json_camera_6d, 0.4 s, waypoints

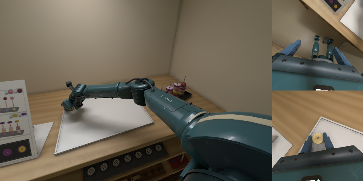R -383 96 658, -62 43 65, 47 -46 75, 36. L -363 79 109, 0 86 51, 75 -34 56, 110. Base. Head -41 31. Camera 447, 0 -86 -51
{"right": {"position": [-0.383, 0.096, 0.658], "rotation": [-0.626, -0.775, -0.086, 0.469, -0.462, 0.753], "gripper": 0.036}, "left": {"position": [-0.363, 0.079, 0.109], "rotation": [-0.657, -0.388, 0.647, 0.754, -0.338, 0.563], "gripper": 0.110}, "base": [0.000, 0.000, 0.000], "head": [-0.715, 0.540]}

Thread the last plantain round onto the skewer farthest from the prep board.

{"right": {"position": [-0.377, 0.084, 0.652], "rotation": [-0.626, -0.775, -0.085, 0.469, -0.462, 0.752], "gripper": 0.028}, "left": {"position": [-0.363, 0.079, 0.109], "rotation": [-0.657, -0.388, 0.647, 0.754, -0.338, 0.563], "gripper": 0.110}, "base": [0.000, 0.000, 0.000], "head": [-0.714, 0.540]}
